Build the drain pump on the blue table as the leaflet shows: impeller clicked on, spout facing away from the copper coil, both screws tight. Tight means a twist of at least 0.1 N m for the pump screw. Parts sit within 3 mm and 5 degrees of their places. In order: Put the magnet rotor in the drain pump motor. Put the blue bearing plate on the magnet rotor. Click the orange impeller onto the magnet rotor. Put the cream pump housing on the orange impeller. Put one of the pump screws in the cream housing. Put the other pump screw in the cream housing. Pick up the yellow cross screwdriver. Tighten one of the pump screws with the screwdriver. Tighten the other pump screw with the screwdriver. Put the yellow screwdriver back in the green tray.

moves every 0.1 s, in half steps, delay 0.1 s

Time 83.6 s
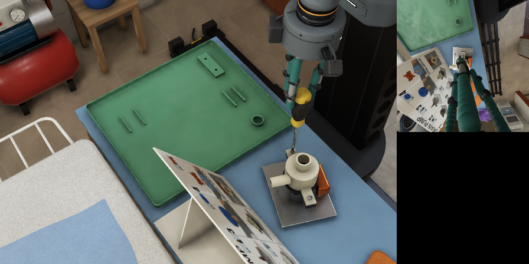C554 R537695411494600499552504585038e568604460

R490500486499384497500
R492500486499386497500
R500500481501386498500
R502500482499384497500
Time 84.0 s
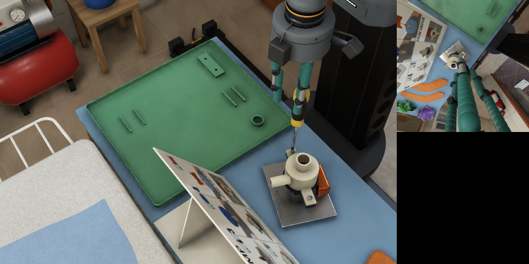C554 R535695408498600496470503595038e562604460

R505500484499384497500
R510500487498386499500
R516500489500386500500
R515500488501386498500
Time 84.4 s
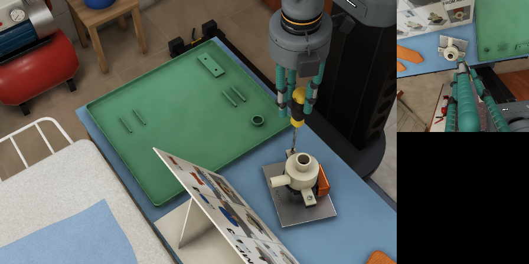C554 R536695404503600497405504530038e556606458

R514500492502386497500
R514500500499386497500
R515500502499386497500
R518500504501384498500
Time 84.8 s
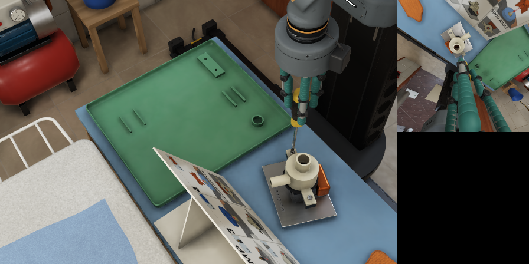C554 R538695402506600501410505457038e554607456

R516500505501392498500
R508500503501434498500
R501500503501476498500
R501500503500496500500
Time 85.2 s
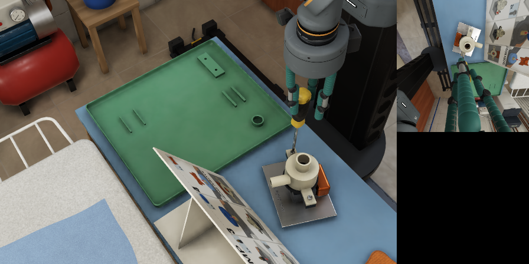C554 R542695403505600505470506405038e553608455

hold
hold
R500500500
R498500499500500500500
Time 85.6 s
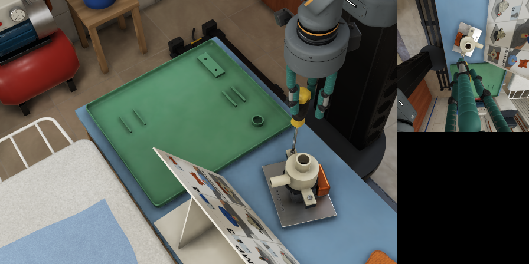C554 R542695404505600505472506404038e553608455

hold
hold
R500502500
R500506500
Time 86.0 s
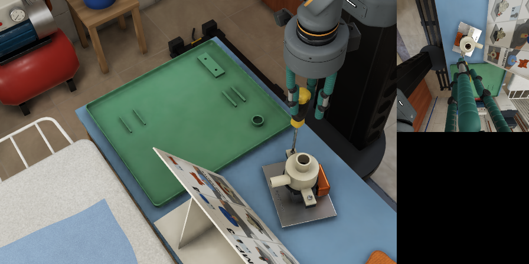C554 R542696404505600505472506404038e553608455

R500510500
R498512499500508500500
R495508497499546502500
R489506495499590502500e508496498
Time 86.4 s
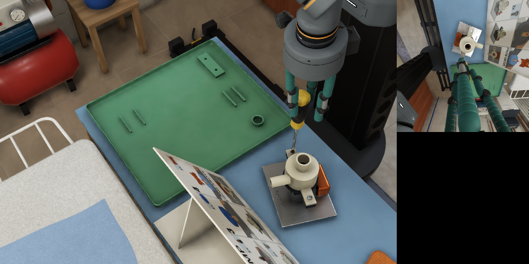C554 R542697403505600505470506405038e553608455

R484506495499610502500
R484506495501616503500
R484506499501616503500
R482506506499616502500
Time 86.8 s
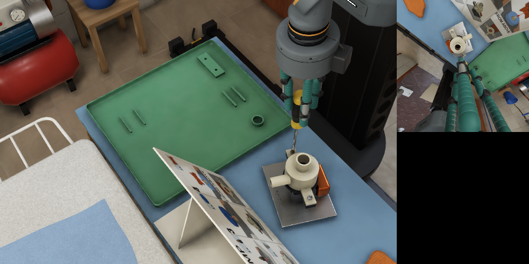C554 R539697402505600500409505460038e554607455

R485506509499616502500
R487506513499616502500
R488506511502616501500
R493506515502616501500
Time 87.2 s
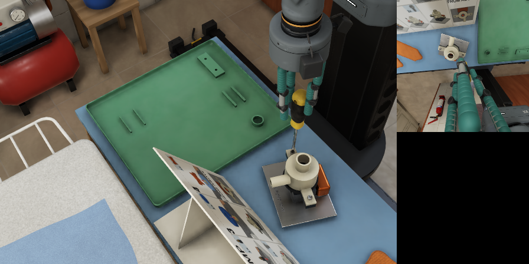C554 R535697405503600495409504542038e556605458

R499506516501616503500
R502506515501616503500
R503506514502616501500
R507506511502616501500
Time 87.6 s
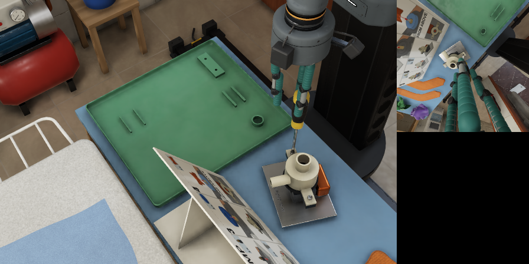C554 R535697408498600496472503596038e561604460

R513506510501616503500
R513506513499616502500
R514506508499616502500
R517506503501616503500
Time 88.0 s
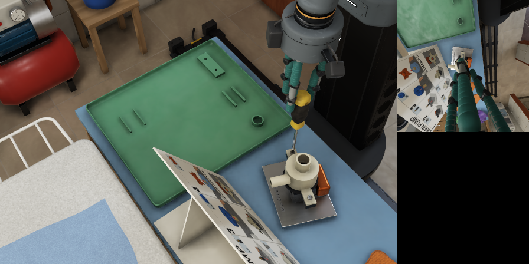C554 R537697411495600499555504584038e567604460

R515506498502616501500
R515506498499618502500
R515506495499616502500
R514504490501608503500
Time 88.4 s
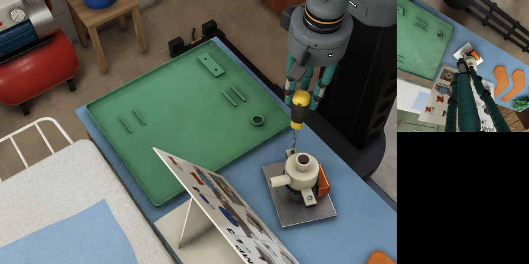C554 R541697411495600504599504513038e570605457

R507498493502568501500
R500490500500518500500
R493488507498458499500
R489492510500410500500
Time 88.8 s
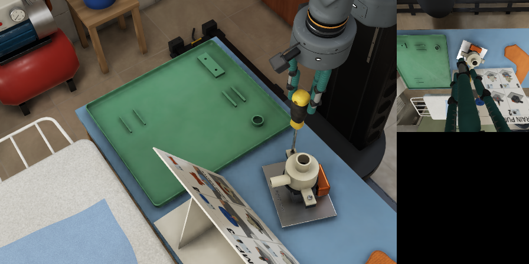C554 R542696410496600506598505479038e571607455

R485498505501390498500e499492513
R485500502501388498500e494494513
R484500499501386498500
R485498498500384500500
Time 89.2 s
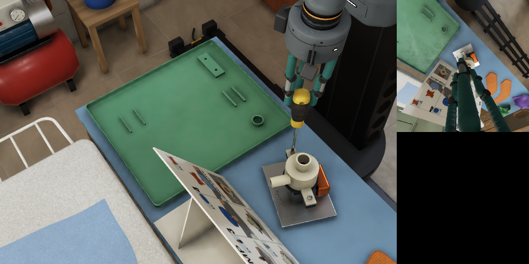C554 R539696411494600502583504556038e570605458

R485498493501386498500
R487500490501386498500
R490502486501386498500
R490500486499384497500
